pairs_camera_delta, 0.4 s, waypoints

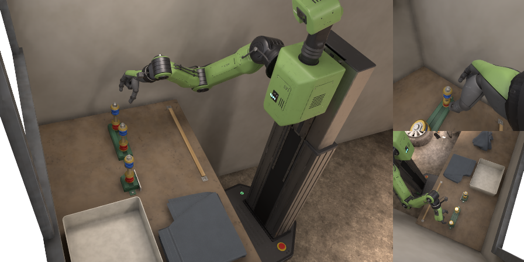R -277 -146 1565, -42 76 49, -58 -64 50, 40, tips 15 9 124, 15 84 126, 6 43 74, -10 41 66. Base. Camera 2109, 11 -68 -73

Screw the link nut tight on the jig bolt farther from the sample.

position x=+8 y=-5 z=-7 rotation rx=+0.1 ry=+0.1 rz=-0.1 thumb thumb_x=+0 thumb_y=+0 thumb_z=+0 index index_x=+0 index_y=+0 index_z=+0 middle middle_x=+0 middle_y=+0 middle_z=+0 ring ring_x=+0 ring_y=+0 ring_z=+0 | base forward=+0 left=+0 turn_left=+0.0
